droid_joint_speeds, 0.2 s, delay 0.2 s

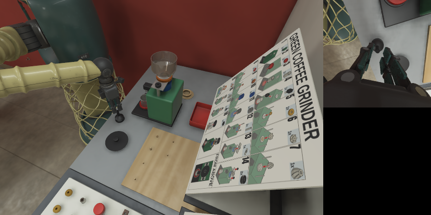R joints 106 29 72 127 -85 -74 5, 520 20 863, 0 0 -100, 100 1 0, 28. Torso joints 561. Camera 1130 -86 1491, -56 35 -75, 55 84 -2

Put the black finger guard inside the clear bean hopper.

[-0.03, -0.02, -0.04, -0.01, -0.05, 0.04, 0.01, 0.75, -0.001]
